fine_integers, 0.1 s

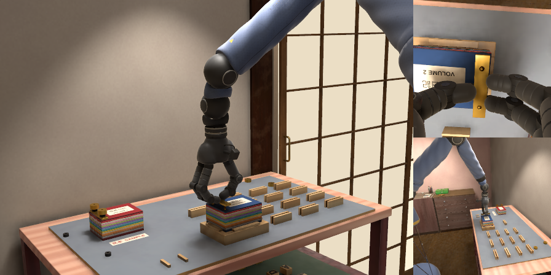R 578 -614 116, 0 1 -100, 71 70 0, 10, tips 0 -19 159, 15 14 161, -15 14 161. Base. Camera 377 673 552, 17 -97 -20, -99 -17 -2
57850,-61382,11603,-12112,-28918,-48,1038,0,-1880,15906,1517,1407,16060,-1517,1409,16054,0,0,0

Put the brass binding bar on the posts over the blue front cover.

57881,-61347,10966,-12112,-28926,-56,0,0,-1178,15501,1517,815,15762,-1517,816,15756,-4,0,-3
